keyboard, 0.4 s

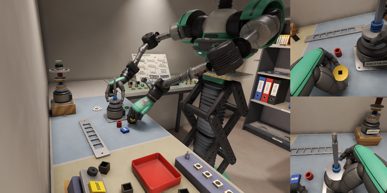R -144 305 862, 11 81 -58, -99 1 -17, 38, tips 15 10 124, 15 84 125, 6 44 74, -10 40 66, -21 39 59. L -42 384 802, -28 93 25, 67 0 74, 26, tips 16 -19 124, 15 -74 125, 6 -45 63, -10 -43 56, -22 -42 51. Base. Camera 408, 2 31 95, 100 -5 0

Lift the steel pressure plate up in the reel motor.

R> x19 thumb 0 16 -2 index 0 -18 -2 middle 0 0 -3 ring 0 0 -2 little 0 1 -2 L> r1 z7 thumb 0 7 0 index 1 -8 0 middle 0 0 2 ring 0 1 1
